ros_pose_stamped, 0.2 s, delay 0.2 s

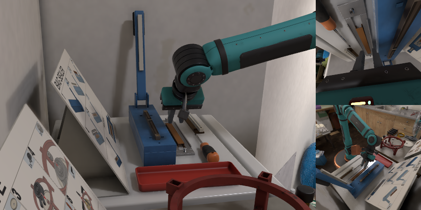R 592 -306 81, -8 -56 -82, 99 -15 0, 23. Camera 975 570 429, -33 -89 -31, -94 34 2
pose: {position: {x: 0.5922, y: -0.3062, z: 0.0810}, orientation: {x: 0.725, y: 0.622, z: -0.224, w: 0.195}}
gripper: {position: 0.0227}

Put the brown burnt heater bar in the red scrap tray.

pose: {position: {x: 0.6658, y: -0.3025, z: 0.1195}, orientation: {x: 0.714, y: 0.613, z: -0.257, w: 0.222}}
